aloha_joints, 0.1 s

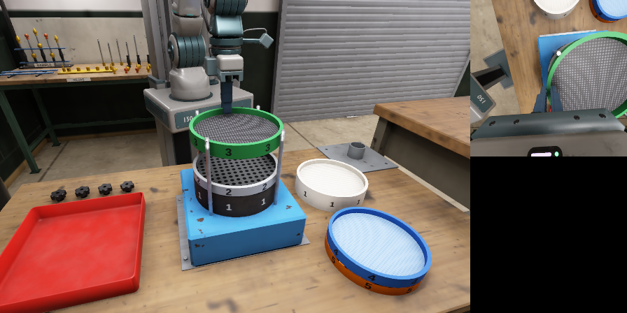R joints 6 13 -7 121 2 46 -84, 451 -83 264, -1 0 -100, 94 -33 -1, 7. Torso joints 545. Base. Camera 943 -386 461, -72 48 -50, 55 83 1
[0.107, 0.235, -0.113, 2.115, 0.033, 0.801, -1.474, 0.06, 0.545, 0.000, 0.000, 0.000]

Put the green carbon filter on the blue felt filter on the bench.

[0.101, 0.160, -0.113, 2.046, 0.018, 0.933, -1.458, 0.00, 0.545, 0.000, 0.000, 0.000]
